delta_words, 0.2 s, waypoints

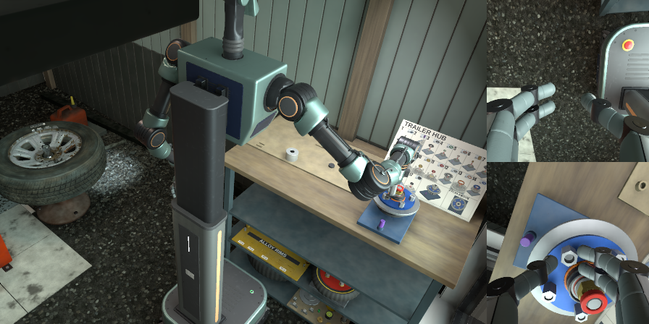R 628 1035 1163, 1 100 8, 14 -8 99, 23, tips 0 -20 145, 12 19 146, -12 20 147. L -233 1369 1434, -11 99 6, 73 12 -67, 30, tips 0 24 145, 12 -23 147, -12 -23 147. Base. Camera 2028, 4 62 79, 100 -6 0

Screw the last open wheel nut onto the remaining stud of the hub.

R right 1 ccw 28 open 1t500500500i500500500m500500500 L right 0 open 1t500500500i500500500m500500500 B500500500
